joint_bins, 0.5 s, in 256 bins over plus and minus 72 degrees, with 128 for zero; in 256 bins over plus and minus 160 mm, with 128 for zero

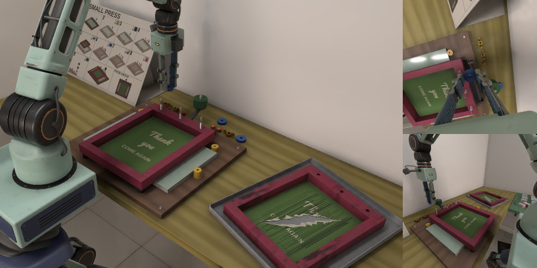R joints -14 33 -8 89 5 59 -84, 565 77 954, 1 0 -100, 100 -2 1, 33. Torso joints 325. Base. Camera -387 -781 1621, 66 49 -56, 62 -79 3

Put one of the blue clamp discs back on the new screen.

127 123 128 137 127 124 129 43 128 128 128 128
